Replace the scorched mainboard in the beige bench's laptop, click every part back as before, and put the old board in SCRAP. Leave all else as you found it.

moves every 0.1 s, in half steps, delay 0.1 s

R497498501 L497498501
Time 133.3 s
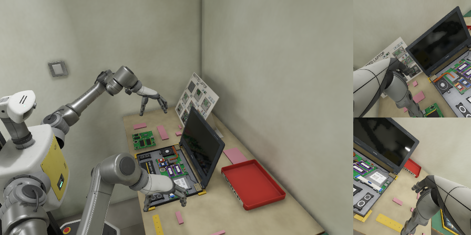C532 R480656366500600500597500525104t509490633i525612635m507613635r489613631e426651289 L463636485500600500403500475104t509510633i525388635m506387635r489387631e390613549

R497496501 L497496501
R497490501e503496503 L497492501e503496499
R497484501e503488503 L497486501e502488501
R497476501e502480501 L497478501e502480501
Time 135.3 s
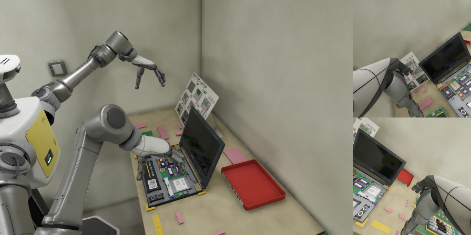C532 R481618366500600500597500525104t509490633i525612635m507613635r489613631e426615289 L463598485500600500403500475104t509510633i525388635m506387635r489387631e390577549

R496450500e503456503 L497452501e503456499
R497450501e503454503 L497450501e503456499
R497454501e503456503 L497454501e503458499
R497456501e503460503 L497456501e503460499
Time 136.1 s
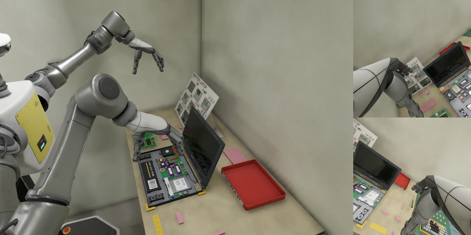C532 R481599366500600500597500525104t509490633i525612635m507613635r489613631e426594289 L463578485500600500403500475104t509510633i525388635m506387635r489387631e390557549

R496452500e503458503 L497454503e503458499
R497452501e503458503 L497452503e503458499
R497456501e503460503 L497456501e503460499
R497456501e503462503 L497458501e503462499
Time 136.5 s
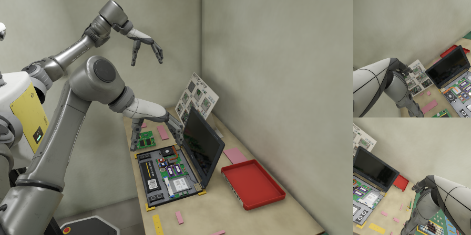C532 R481590366500600500597500525104t509490633i525612635m507613635r489613631e426587289 L463570485500600500403500475104t509510633i525388635m506387635r489387631e390550549

R497460501e503462503 L497460501e503462499
R497458501e503462503 L496458500e503462499
R496458500e503462503 L496458500e503462499
R496458500e503464503 L496458500e503462499
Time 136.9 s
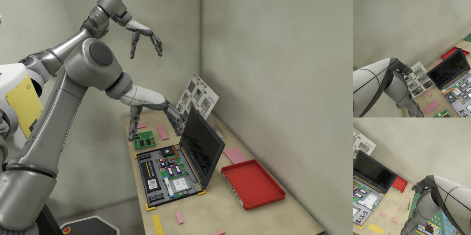C532 R481581366500600500597500525104t509490633i525612635m507613635r489613631e426576289 L463560485500600500403500475104t509510633i525388635m506387635r489387631e390539549

R496458500e505462504 L497458501e503462499
R497460501e505464504 L497460501e503464499
R497460501e505464504 L497460501e504466500
R497456501e505462504 L497458501e504462500
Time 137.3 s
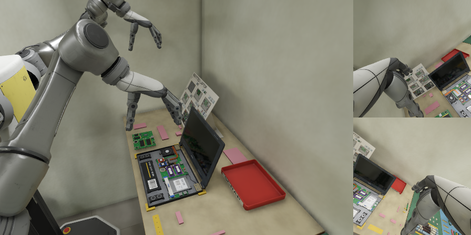C532 R481573366500600500597500525104t509490633i525612635m507613635r489613631e426568289 L463552485500600500403500475104t509510633i525388635m506387635r489387631e390531549

R497454501e503458503 L495456502e502458501
R496456500e503458503 L495456502e502458501
R495462502e502462501 L496462500e502462501
R495468502e502468501 L497470501e504468501
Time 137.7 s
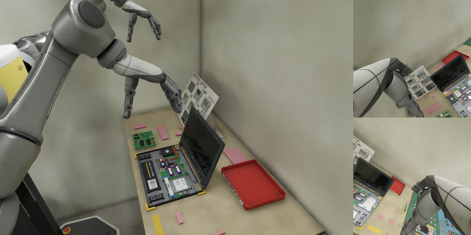C532 R480565366500600500597500525104t509490633i525612635m507613635r489613631e426561289 L463544485500600500403500475104t509510633i525388635m506387635r489387631e390524549

R497474501e503476503 L497476501e504480501
R497482501e503486503 L497482501e503486499
R497490501 L497490501
hold
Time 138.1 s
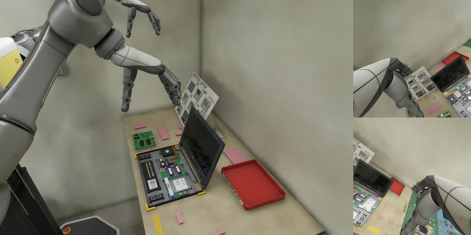C532 R480561366500600500597500525104t509490633i525612635m507613635r489613631e426555288 L463540485500600500403500475104t509510633i525388635m506387635r489387631e390518550

hold
hold
B501497503
B503487511
B506474523
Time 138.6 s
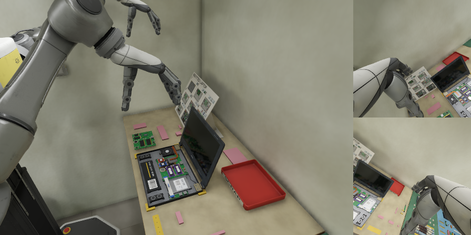C532 R481560366500600500597500526104t509490633i525612635m507613635r489613631e426555288 L463540485500600500403500474104t509510633i525388635m506387635r489387631e390518549

B508461534
L504498486 B511452543
B513446548
B514444550
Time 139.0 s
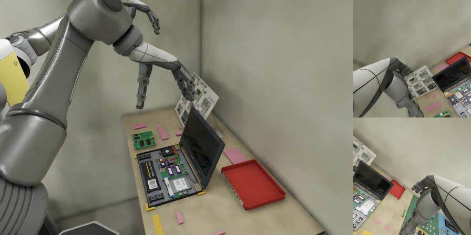C532 R491560368500600500594500534104t509490633i525612635m507613635r489613631e444555285 L463540484500600500406500466104t509510633i525388635m506387635r489387631e385518541

B513447547
B511453542
B509463534
B506475523
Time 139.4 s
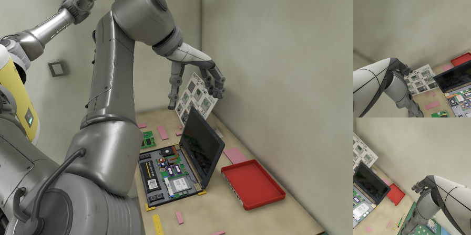C532 R509561369499600500588500547104t509490633i525612635m507613635r489613631e473555282 L465540480500600500412500453104t509510633i525388635m506387635r489387631e378518528

B503489510
hold
hold
hold
